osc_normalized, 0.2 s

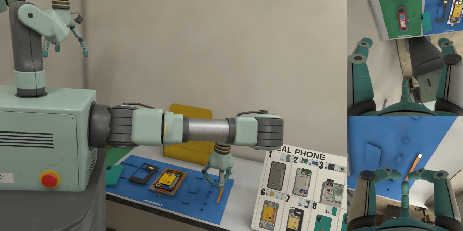R 298 -554 47, 3 1 -100, -52 -85 -2, 16, tips 0 -18 131, 13 7 131, -13 7 131. L 466 46 494, 0 0 -100, 0 -100 0, 142, tips 0 82 147, 71 -41 147, -71 -41 147. Base. Camera -669 -278 666, 94 -9 -33, -7 -100 7

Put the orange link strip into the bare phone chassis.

[-0.023, -0.044, -0.067, -0.002, 0.015, 0.061, 0.74, 0.000, 0.001, 0.009, 0.016, 0.008, 0.008, -0.016, 0.007, 0.008, 0.000, 0.000, 0.000, 0.000, 0.000, 0.000, -1.00, 0.000, 0.000, 0.000, 0.000, 0.000, 0.000, 0.000, 0.000, 0.000, 0.000, 0.000, 0.000]
